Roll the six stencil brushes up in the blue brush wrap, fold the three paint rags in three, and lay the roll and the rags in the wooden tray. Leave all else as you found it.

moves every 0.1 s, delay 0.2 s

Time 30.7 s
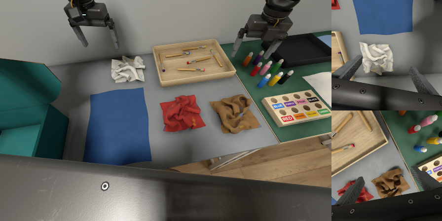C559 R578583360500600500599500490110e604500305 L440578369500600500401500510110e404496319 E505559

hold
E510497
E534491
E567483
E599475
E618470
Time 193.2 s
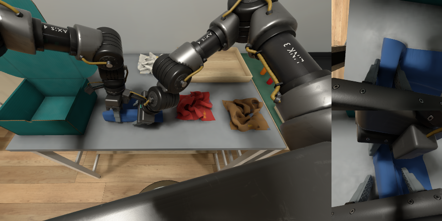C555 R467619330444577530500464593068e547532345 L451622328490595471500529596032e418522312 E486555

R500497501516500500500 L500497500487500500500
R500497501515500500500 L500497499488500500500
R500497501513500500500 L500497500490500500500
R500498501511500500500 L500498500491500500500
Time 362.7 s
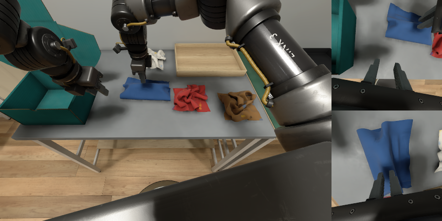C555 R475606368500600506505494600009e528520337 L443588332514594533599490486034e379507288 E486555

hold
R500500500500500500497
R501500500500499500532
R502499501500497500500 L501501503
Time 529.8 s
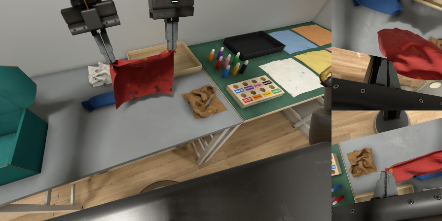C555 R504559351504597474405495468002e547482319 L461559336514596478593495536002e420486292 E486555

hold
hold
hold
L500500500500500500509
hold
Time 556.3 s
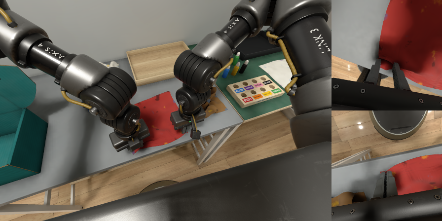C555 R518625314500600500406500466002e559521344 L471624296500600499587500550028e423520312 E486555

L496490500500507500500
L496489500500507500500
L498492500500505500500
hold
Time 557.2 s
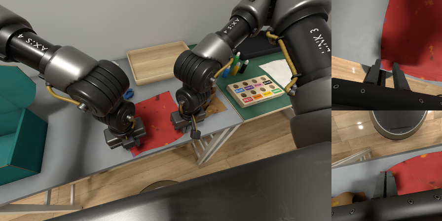C555 R518625314500600500406500466002e559521344 L469619296500600499591500541028e421517311 E486555

L508507493500497500500
L506508494500498500500
L504508496500498500500
L502507497
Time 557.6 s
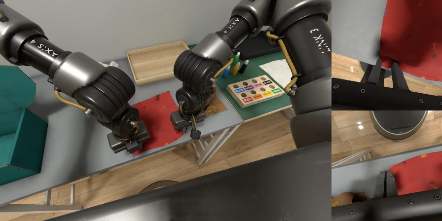C555 R518625314500600500406500466002e559521344 L472622293500600499590500544024e425520312 E486555

L501507499
L500506499
L500504500
L500502500
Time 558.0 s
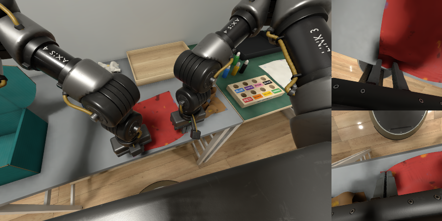C555 R518625314500600500406500466002e559521344 L473625292500600499589500546024e427522313 E486555

hold
hold
L501501500500500500497
hold
L501501501
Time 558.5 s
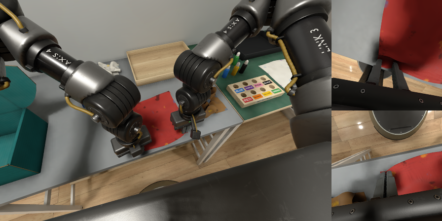C555 R518625314500600500406500466002e559521344 L473626292500600500589500546024e427523313 E486555

L502501501500500500497
hold
L502501501500500500497
hold
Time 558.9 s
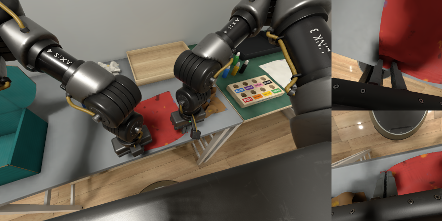C555 R518625314500600500406500466002e559521344 L474626293500600500589500545019e427523313 E486555

L501501501500500500497
L501501501
L502501501500500500497
hold
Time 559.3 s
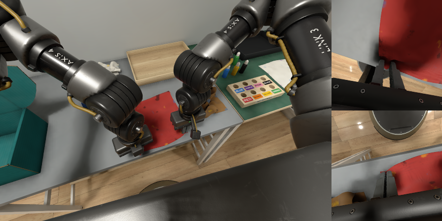C555 R518625314500600500406500466002e559521344 L474626293500600500589501545014e428523313 E486555

L502501501500500500497
hold
L502501501500500500497
hold
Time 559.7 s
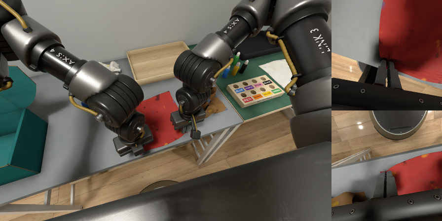C555 R518625314500600500406500466002e559521344 L475626293499600500589501545006e428523314 E486555

hold
L501501501e502498500
L502501501
L502501501500500499508
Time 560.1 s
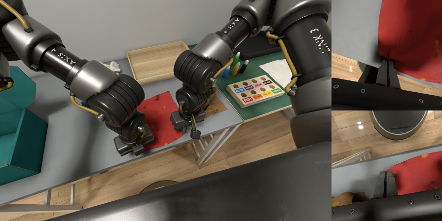C555 R518625314500600500406500466002e559521344 L475626293499600500589501545002e429522313 E486555

L501501500
L500501500500500500500
hold
hold
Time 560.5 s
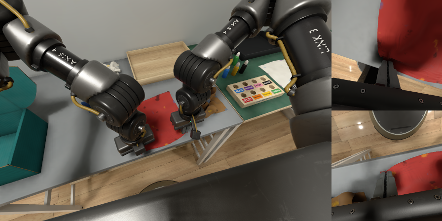C555 R518625314500600500406500466002e559521344 L476626294500600500589500546002e429522313 E486555

hold
hold
R499495501 L499496501500500500506
R498489503 L497489504
R496482506 L495480507500499499500
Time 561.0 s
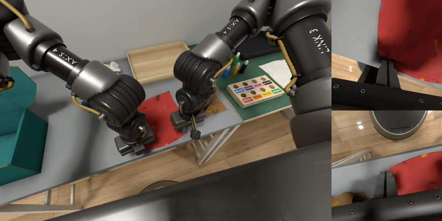C555 R518625314500600500406500466002e559521344 L475626294500600500589501546002e429522313 E486555

R494477507 L493474509
R491471511499500500500 L490469513499498499500
R488468514 L488466516
R487466516498500500500e507473488 L486464518498499499500
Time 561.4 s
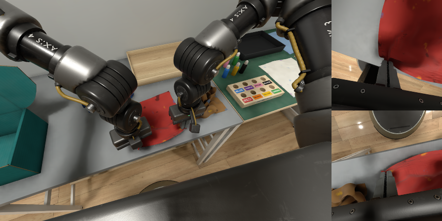C555 R516616317500600499406499466002e561513341 L473616297501600499588500547002e422514310 E486555

R486466516498500500500e505474488 L486465519498499499500
R485465517498500500500e504477488 L485466520498499498500
R484466518497500500500e502481489 L484466520499499498500
R485467518 L484466520499498498500
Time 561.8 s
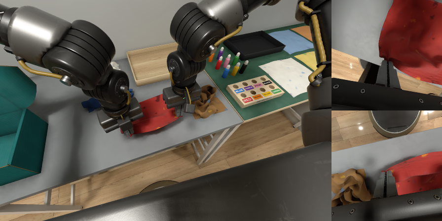C555 R510602323500600497406498466002e564503336 L467602305502600497588499548002e410504303 E486555

R485467518498500500500 L484466520498498498500e482480481
R484466518497500500500 L483467520497499498500
R484467519496501500500 L483467521497499499500
R483468520496501499500 L482468521497499499500
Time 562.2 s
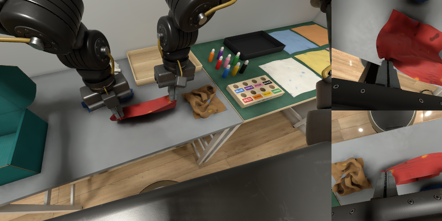C555 R504589331500600493406497466002e563496332 L461588313506600494587498550002e402497296 E486555

R483469520496500499500 L482469522497498498500
R483470519496500499500 L482470521496498498500
R483471518496500499500 L483472520496499498500
R485474517496500499500 L484474519496499498500
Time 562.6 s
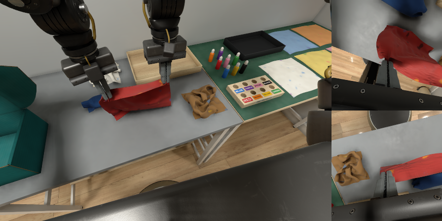C555 R497576339500599487406496467002e556491329 L454576322508599489586498552002e399492290 E486555

R486477516496500499500 L486477517496499499500
R488481513497500499500 L488480514497499499500
R490483511498500499500 L490484512498499499500
R493487508498500499500 L492487509498499499500
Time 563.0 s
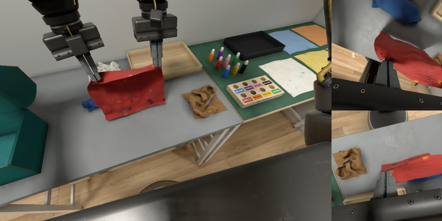C555 R492566345502598481406495467002e546488324 L448566329511598484585499553002e402488289 E486555

R495491506 L495490506
R497495504 L497495504
L500498502
hold
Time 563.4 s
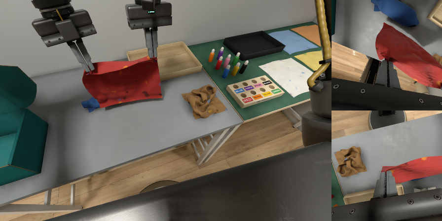C555 R489562348503598479406495467002e539486322 L445562332512598482584499554002e404487288 E486555

hold
hold
hold
hold
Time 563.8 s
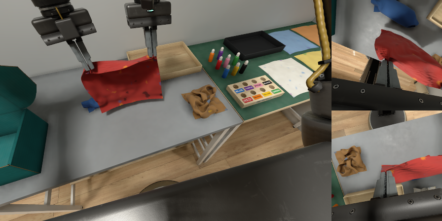C555 R489562348503598479406495467002e539486322 L445562332512598482584500554002e405487288 E486555

hold
hold
hold
hold
